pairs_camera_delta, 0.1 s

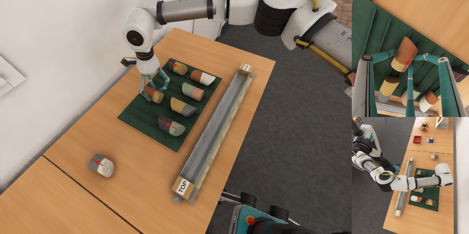R -90 -118 711, 5 44 90, 51 -78 35, 42, tips 0 -49 201, 14 8 196, -15 8 196. Base. Camera 584, -1 -51 -86

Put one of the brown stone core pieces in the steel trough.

position x=-1 y=-1 z=-3 rotation rx=+11.5 ry=+5.7 rz=-3.5 grip=-14 thumb thumb_x=+0 thumb_y=+34 thumb_z=-6 index index_x=-12 index_y=-23 index_z=-9 middle middle_x=+13 middle_y=-23 middle_z=-9 | base forward=+0 left=+0 turn_left=+0.0
